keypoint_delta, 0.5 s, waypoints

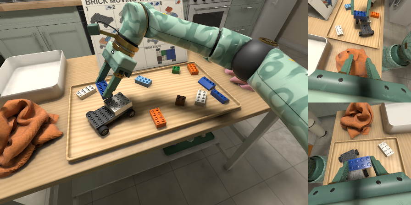R -151 279 344, -54 78 -32, -51 0 86, 63. L -366 230 228, 58 79 22, 34 1 -94, 37. Base. Head -21 45. Camera 380, 0 71 70, 100 0 0

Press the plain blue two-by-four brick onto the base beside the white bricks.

R492503464525501495516501453 L500500500 B500500500 E500501
